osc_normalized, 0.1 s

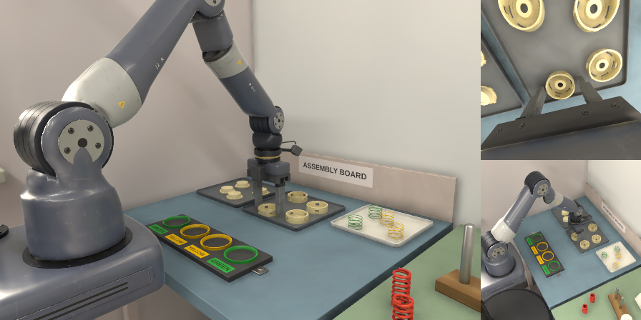R 546 57 26, 0 0 -100, 0 -100 0, 65. Base. Camera -101 -600 365, 63 74 -23, 76 -65 -4

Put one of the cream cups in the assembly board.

[-0.002, -0.004, -0.001, 0.000, 0.000, 0.000, 0.07, 0.000, 0.000, 0.000]
